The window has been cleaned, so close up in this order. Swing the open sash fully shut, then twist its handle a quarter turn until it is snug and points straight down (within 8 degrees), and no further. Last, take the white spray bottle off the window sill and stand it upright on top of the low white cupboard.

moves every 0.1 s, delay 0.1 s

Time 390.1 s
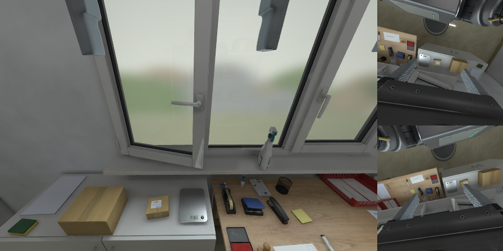C526 R534498282500600500400500500110e591473250 L463499281500600500400500500110e407473250

hold
L503500505498499498500
L507501512496497496500e499506522
L514503525491494491500
L521505539487491486500
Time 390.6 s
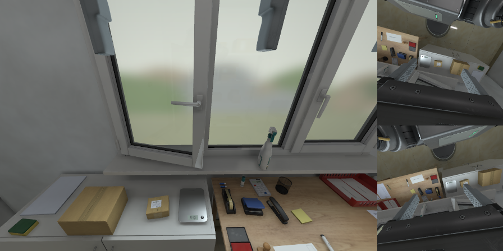C525 R534498282500600500400500500110e591473251 L466499286506600494400506496110e407475258

L527507552485488482500
L531510559484486480460
L533513562487484478460e510520542
L534516562490481477460e512514529
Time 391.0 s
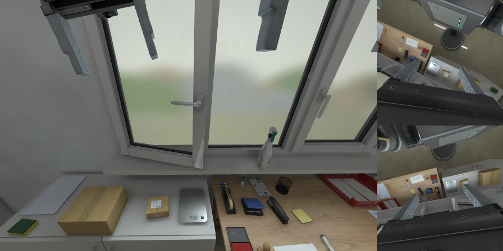C526 R534498282500600500400500500110e591473250 L478503307534591477407528474082e410483276

L528515552496481481468
L518512535500485487500
L511508523503487492500e509486482
L508508520504488494500e501484474
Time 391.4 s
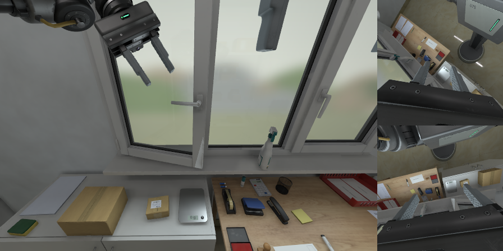C526 R534498282500600500400500500110e591473250 L487509324556581484423544454050e415483278

L507509521505488494500e498486475
L506511523506488494500e497491482
L505516533509484494500e498491482
L504523545513477495500e499491482
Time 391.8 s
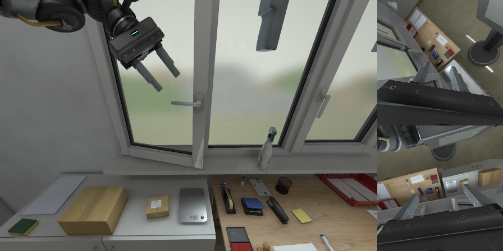C526 R534498282500600500400500500110e591473251 L490513335564577500436554445050e414479271

L501528552517471496500e502491483
L497529554521466497500e504493486
L492528553524464499500e505496493
L487526550525464501500e506500503
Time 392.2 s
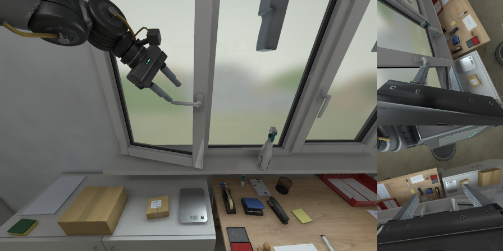C526 R534498282500600500400500500110e591473251 L490525356558568545464571439050e415477267

L484524545525465502500e510503513
L484520538523470502500e514506519
L487516528519476501500e517507520
L491510518514484501500e514506516
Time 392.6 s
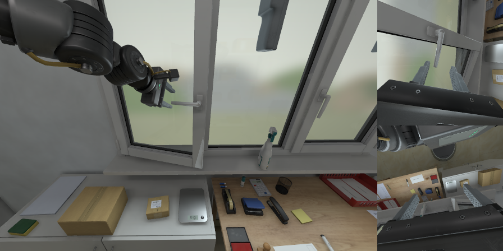C526 R534498282500600500400500500110e591473250 L484533371531549582486587453050e419479274

L494506509509491501500e510504511
L497501503504496500500
hold
hold
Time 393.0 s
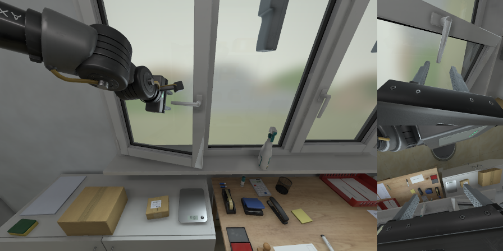C526 R534498282500600500400500500110e591473251 L482535374524542588489591459050e421480277

hold
L502503508e499507510
L504507517e497515521
L505511526e496523532
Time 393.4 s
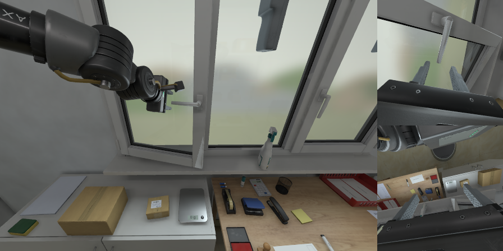C526 R534498282500600500400500500110e591473251 L483535377524542587489591459050e421483281

L506513531e496527536
L506514531e499527534
L506513527e504522526
L505509520e507514517
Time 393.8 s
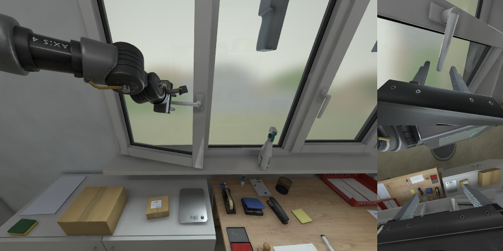C526 R534498282500600500400500500110e591473250 L486541388523543587489590459050e421493293

L504506513e506509511
L503503506e504505506
Le502502502
hold
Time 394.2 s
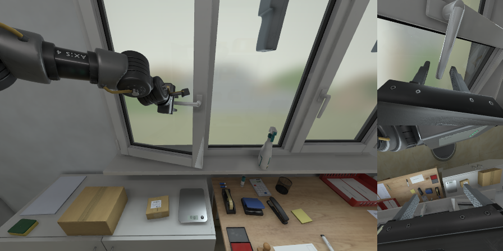C526 R534498282500600500400500500110e591473251 L487543392524542587489591459050e422495296

L499500500500500500460
L499500500500500500460
L500500500500500500460
L500500500500500500464
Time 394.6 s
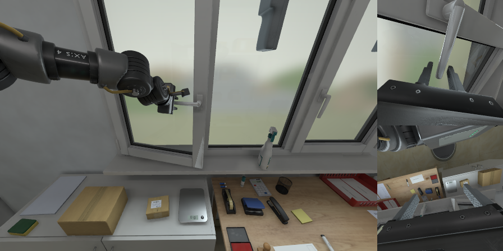C526 R534498282500600500400500500110e591473250 L487543392524542587489591459022e423495296

hold
hold
L501500501500499500500
L503500509500497500500
L506500519500494500500
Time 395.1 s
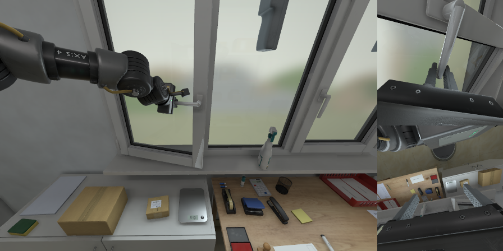C526 R534498282500600500400500500110e591473251 L487543393523542588489591459017e424495296

L509500533500490500500
L510500542501488500500
L509499543501489500500e540524520
L507500536501490499500e534526518
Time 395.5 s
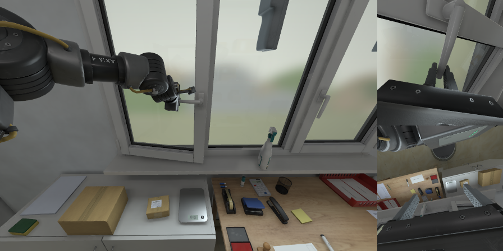C526 R534498282500600500400500500110e591473251 L490543406511543590494590458017e440502303

L504500527500493499500e529523514
L503500518500495499500e524519511
L502500512500496500500e517517509
L501500511501496500500e515515507
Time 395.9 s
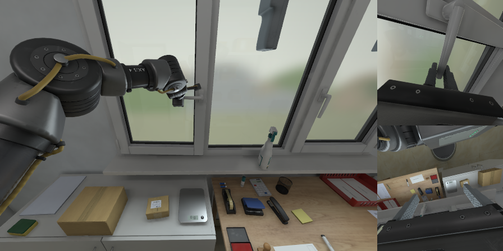C526 R534498282500600500400500500110e591473250 L492542416503543590499590457017e450511308

L501500512501496500500e516514506
L501500512e515513506
L501500508500498499500
hold
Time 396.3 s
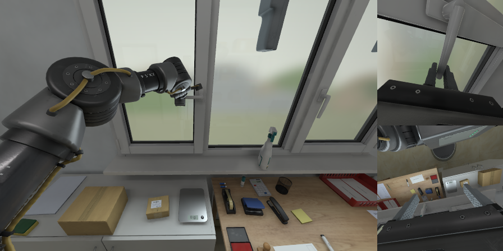C525 R534498282500600500400500500110e591473251 L492543420499543590500590457017e455515310

hold
hold
hold
L501509509501500498500
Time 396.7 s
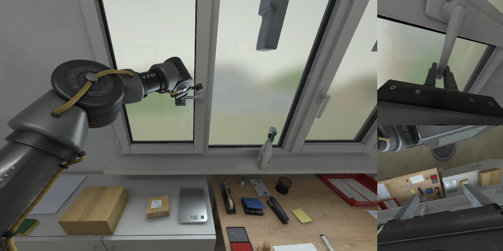C525 R534498282500600500400500500110e591473251 L492543420498543590500590457017e455515310

L502519511501501496500
L505529513500502488500
L509540513498501479500
L514546514497501472500
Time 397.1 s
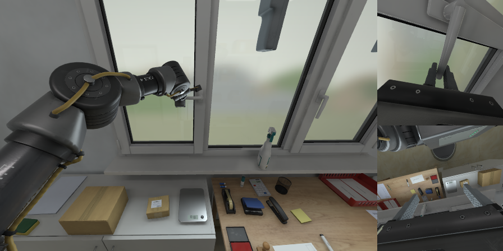C525 R534498282499600501400499500110e591473253 L492545423503539592508591460017e448518315

L519545514497501469500
L523543513497502468500
L527539511498501469500
L531536509498501468500
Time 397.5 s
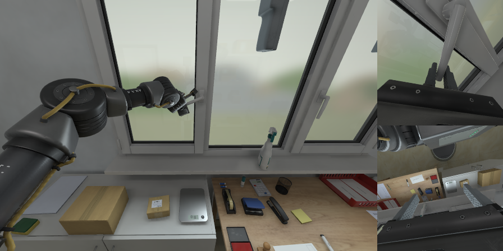C525 R534498282500600500400500500110e592473253 L498556423520535591544580460017e438528319

L534533507498501468500
L538529505498502467500
L541525503498502467500
L543520502498502468500
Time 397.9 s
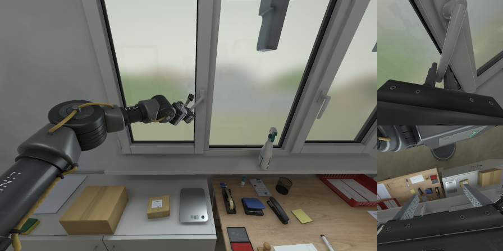C525 R534497282500600500400500500110e593473252 L507564423533523591574554459017e435541323

L545516500499502468500
L546511499499502468500
L545506498499502470500
L540503498499502476500
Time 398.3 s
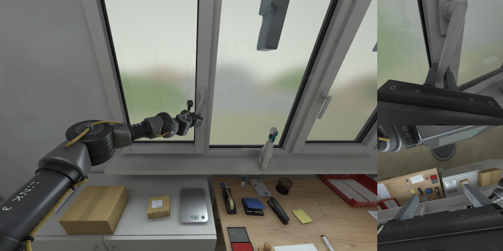C526 R534497282500600500400500500110e593473251 L518567422540508591589519459017e439555324

L533501498499502483500
L526501498499502491500
hold
hold
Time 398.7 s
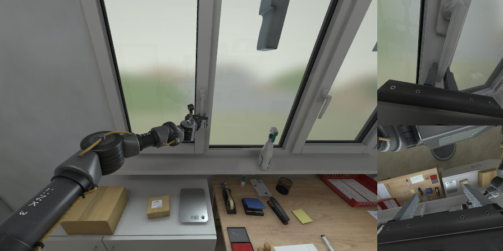C526 R534497282500600500400500500110e593473251 L523567422540500592592501460017e442559324

hold
hold
R509502505498503502500 L509501497500501499525
R509503509495507504500e506505514 L502500496500500500500
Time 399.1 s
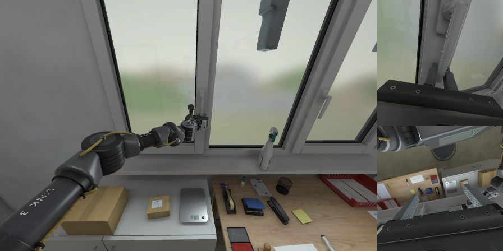C526 R534498283500600499400500501110e593473251 L523567422540500591591501460017e441559324

R510506517490513506500e511511526 L501500497
R507507523486518508500 L499499497
R502509531482524511500 L492500491
R499511537479528513460 L484499481
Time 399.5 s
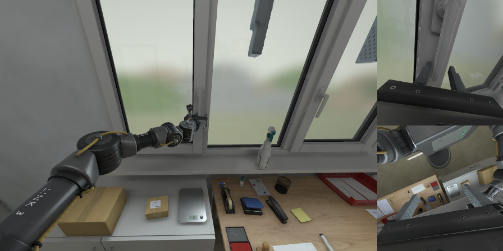C526 R535500291486598483404491525110e596478262 L521567419540501592592502460042e435559324

R501513541478531514500 L477497469
R504513542478532514500 L474493462
R508514543480533514500 L466485461
R509516543481534513500 L457477463
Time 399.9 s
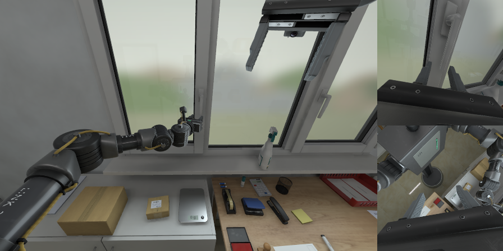C526 R538506308457584467427488567070e606488273 L511565406540501592592501460042e419556322

R511517544484536512500 L450472466e442481483
R512520545486538511500 L446471467e443481479
R516522544489537508500 L448472470e447482476
R520524545491537505500 L450473471e449485473
